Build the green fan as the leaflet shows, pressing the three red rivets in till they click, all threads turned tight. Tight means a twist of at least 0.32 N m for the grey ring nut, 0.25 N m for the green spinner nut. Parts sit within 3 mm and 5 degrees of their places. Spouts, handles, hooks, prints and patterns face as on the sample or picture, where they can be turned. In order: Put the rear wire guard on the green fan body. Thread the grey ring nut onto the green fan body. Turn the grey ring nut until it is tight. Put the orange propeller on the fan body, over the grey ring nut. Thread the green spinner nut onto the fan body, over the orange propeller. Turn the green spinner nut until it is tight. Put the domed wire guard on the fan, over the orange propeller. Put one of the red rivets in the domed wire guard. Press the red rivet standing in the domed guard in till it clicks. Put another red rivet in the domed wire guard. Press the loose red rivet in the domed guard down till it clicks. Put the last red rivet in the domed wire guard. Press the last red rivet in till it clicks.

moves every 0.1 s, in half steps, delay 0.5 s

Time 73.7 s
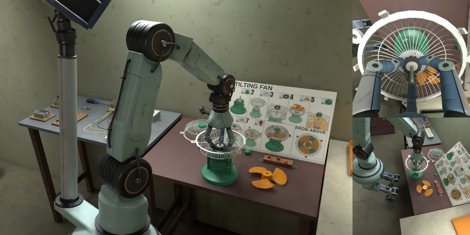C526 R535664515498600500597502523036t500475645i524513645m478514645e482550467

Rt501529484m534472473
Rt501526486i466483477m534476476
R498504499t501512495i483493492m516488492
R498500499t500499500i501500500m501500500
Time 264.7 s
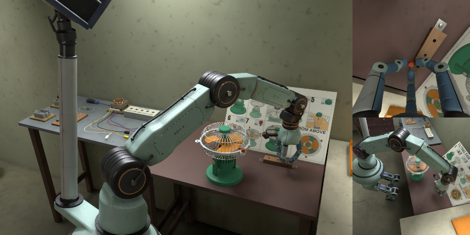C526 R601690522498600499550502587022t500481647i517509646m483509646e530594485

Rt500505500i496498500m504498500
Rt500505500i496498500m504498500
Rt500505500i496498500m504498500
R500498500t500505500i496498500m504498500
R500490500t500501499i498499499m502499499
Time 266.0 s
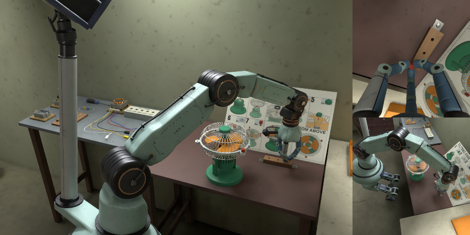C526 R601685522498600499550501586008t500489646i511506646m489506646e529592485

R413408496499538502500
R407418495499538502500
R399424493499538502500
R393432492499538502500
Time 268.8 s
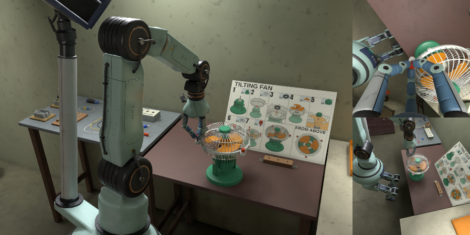C526 R513651513498600499600502504007t500490646i511506646m490506646e468544453

hold
R498504499t500507497i492495496m509495496
R498500499t500501500i499500500m501500500
R498500499t500498500i502501500m498501500
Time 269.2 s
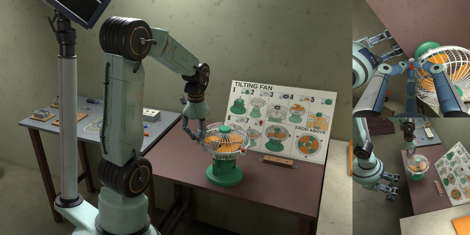C526 R513653513499600499600501504007t500490646i510506646m490506646e468545454

R498500499t500496500i503501500m497502500
R498496499m498501499
R498490499
R497476501499500497500
R496466500500500496500t500499500i500501500m499500501
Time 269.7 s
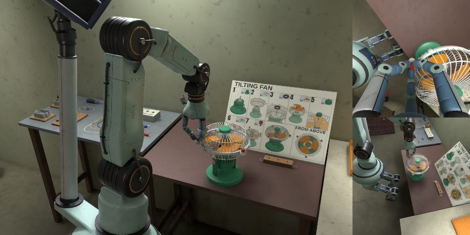C526 R513653513498600499600502504008t500489646i511506646m489506646e468545454

R497476501t500498500
hold
R502500501
Ri501500500m500501500
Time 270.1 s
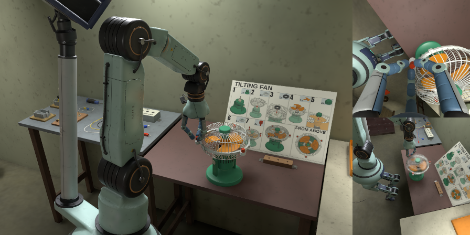C526 R513652513498600499600502504014t500485646i514507646m487508646e468544453

R496500500
R474508498
R456520499
R462544500
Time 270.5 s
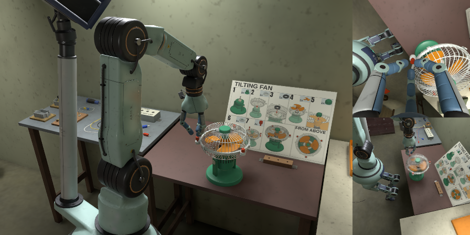C526 R512647513500600499600500504016t500484646i514508646m486508647e466544451

R480570499
R493584501
R500584500
R502574501
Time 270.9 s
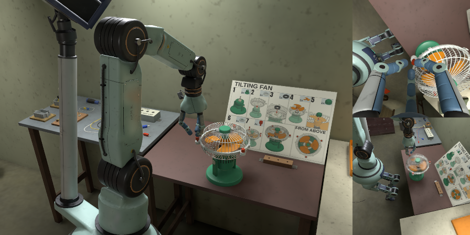C526 R510648513500600498600500503017t500483646i515508646m486509647e466544450

R500562500
R501544498
R503524499
R500516500
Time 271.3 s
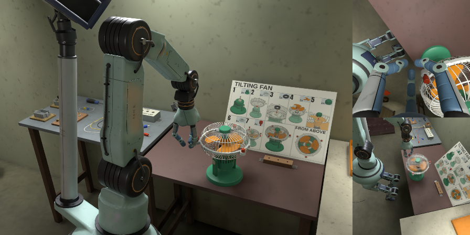C526 R505661513500600498600500504017t500483646i515508646m486509647e469545454

R500514500
hold
R501512498
hold
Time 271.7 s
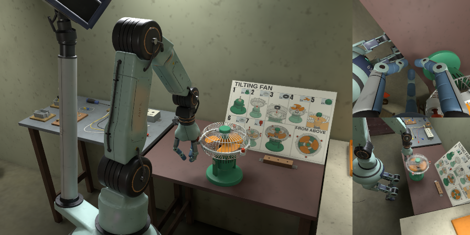C526 R505675513500600498600500503017t500483646i515508646m486509647e475547463

hold
R500516500
R503520499
R503522499
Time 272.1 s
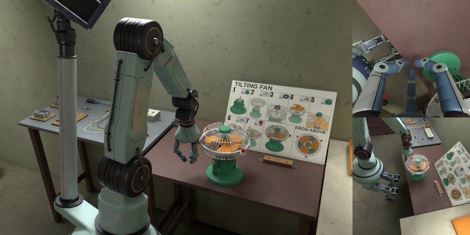C526 R505677513502600499600498504017t500483646i515508646m486509647e475547464

R501528498
R501530498
R501526498
hold
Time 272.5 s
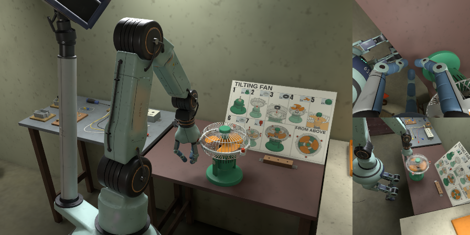C526 R505677513502600499600498503017t500483646i515508646m486509647e475547464

R499528497
hold
hold
R496518498
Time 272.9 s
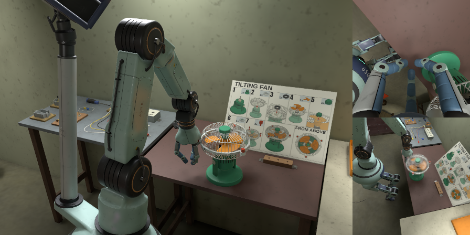C526 R506678513503600499600497504017t500483646i515508646m486509647e476548465

R494510499
R492502498
R492494498
R496490500
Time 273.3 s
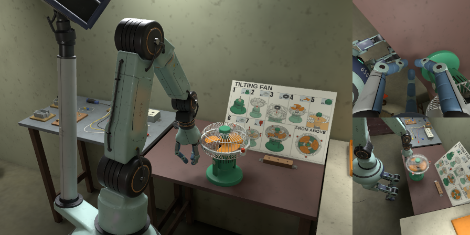C526 R506678513505600499600495503017t500483646i515508646m486509647e476548465

R497488501
hold
R500496500
hold
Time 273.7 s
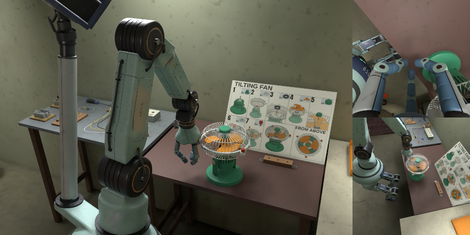C526 R506678513502600499600498504017t500483646i515508646m486509647e475548464

hold
R498478499t500498500i501501500m498501500
R498452499
R498434499
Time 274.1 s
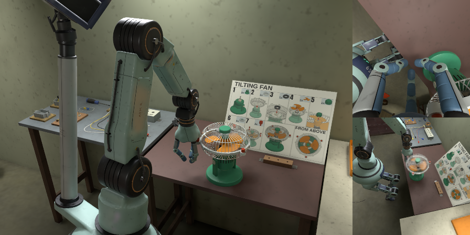C526 R505676513500600498600500503017t500483646i515508646m486509647e475547463

R500426500
R506424501501500498500
R515432501500500496500
R527460500498500495500
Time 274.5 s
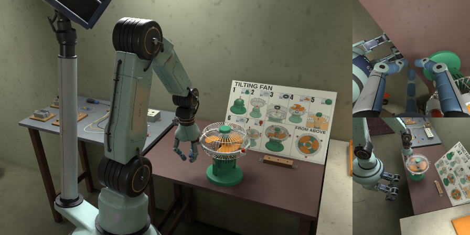C526 R505674513500600498600500504018t500483646i515508646m485509647e474547462

R533490501499500493500
R528506502
R515510501
R509508500
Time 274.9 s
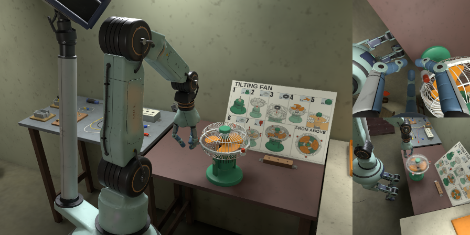C526 R505658513501600499600499504021t500481647i516509646m484510647e467544452

hold
hold
hold
Rt500505500i496498500m504497500
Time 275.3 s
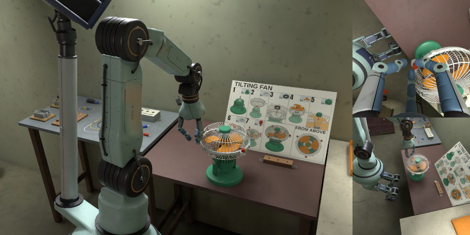C526 R511653513505600499600495504021t500481647i516509646m484510647e467544451

R502500501
Rt500505500i496498500m505497500
R503500499t500505500i496498500m505497500
R503500499t500505500i500501500m501500500
Rt500505500i500501500
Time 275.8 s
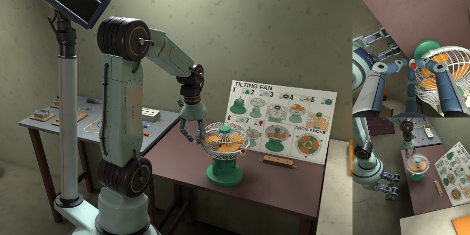C526 R512654513505600499600495504021t500482647i516509646m484510647e467544452

Rt500505500m500501499
Rt500502499i494497498m506497498
R502498501t500504497i490494495m511494495
R502496501t500507495i486492493m514492493
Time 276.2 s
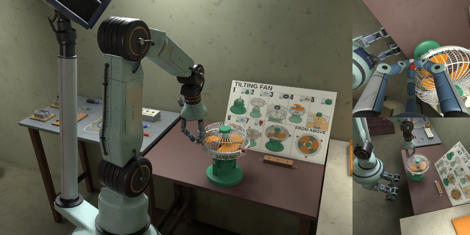C526 R513654513505600499600495504012t500487647i513507647m487507647e467544452

R500496500i487494493
Rm513494493
Rm513495493
hold
Rt500506497i491496495m510496495
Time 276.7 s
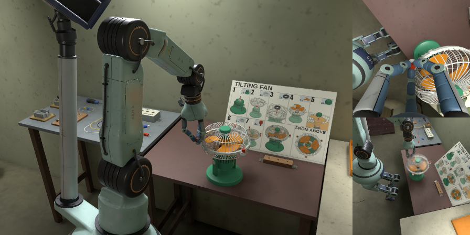C526 R513654513505600499600495504008t500491647i512506647m488506647e467544452

Rt500502499i497499498m503498498
R497498501t500499500i501501500m499500500
R496498500t500497500i503501500m497502500
R494498499t500495500i504502500m496502500
R496494500t500491500i506503499m495504499
R498488499i503502499m497503499
R500476500i501501500
R500468500
R501478498
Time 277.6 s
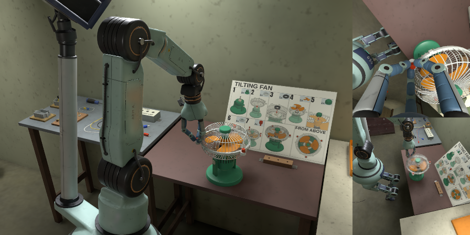C526 R513654513505600499600495504011t500490646i514507647m487507648e467544452

hold
hold
R499500502
R500494500t500493500i505504500m495503500
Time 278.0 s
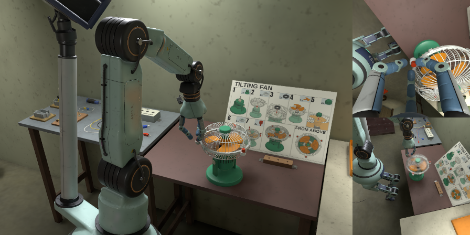C526 R512652513505600499600495504022t500482646i518509646m483509646e466544450

R502470501504500497500t500481500i515510500m484509500
R506444501508500493500t500472500i524514500m476514500
R513434502516500486500t500478500i520512500
R522434504526500479500
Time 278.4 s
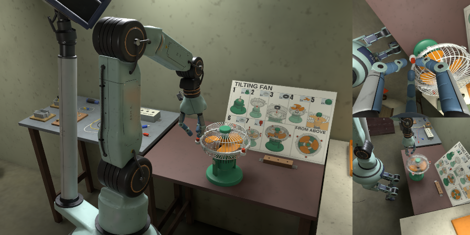C526 R512648513505600499600495504023t500481646i517509647m483510646e465544449

R531436509529498476500m495503500
R537438511529498476500
R539444510529500476500
R541446511529500476500
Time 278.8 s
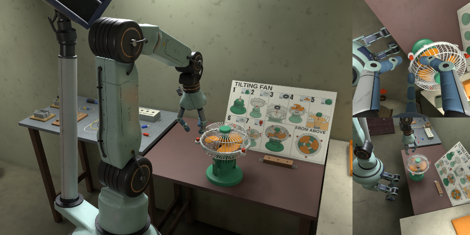C526 R513641514508600502600492504053t500464647i529517647m471517647e463543445

R539452512522498482500
R534460512515498487500
R521478508508500493500
R506494501
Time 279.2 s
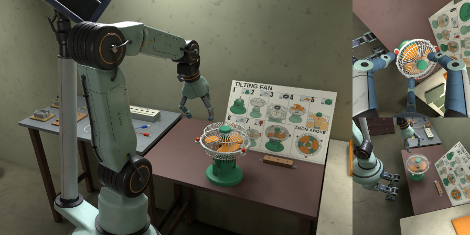C526 R520627516523595523597476501079t500452646i541524647m459524646e453544434

hold
R500500500
hold
hold
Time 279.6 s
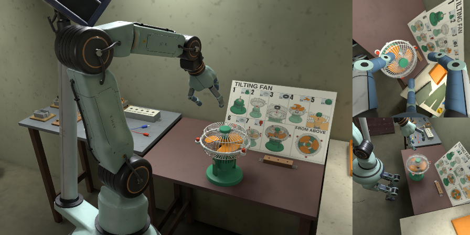C526 R529616519535585539593463496080t500452646i541524647m458524647e447544432

hold
hold
hold
hold
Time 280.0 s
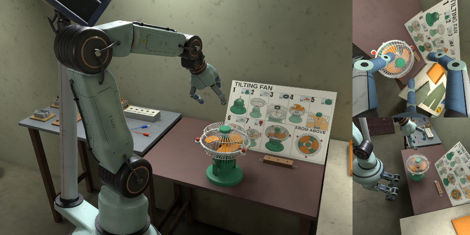C526 R530615520536584539593462496080t500452646i541524647m458524647e447545432

hold
hold
hold
hold
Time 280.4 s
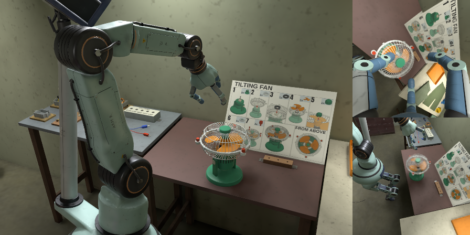C526 R530615520536584539593462496080t500452646i541524647m458524647e447544432

hold
hold
hold
hold
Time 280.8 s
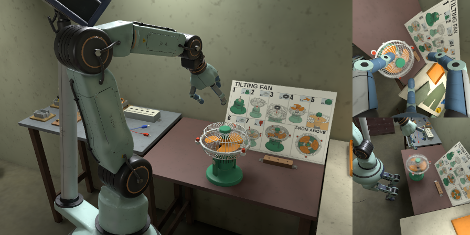C526 R530615520536584539593462496080t500452646i541524647m458524647e447544432

done
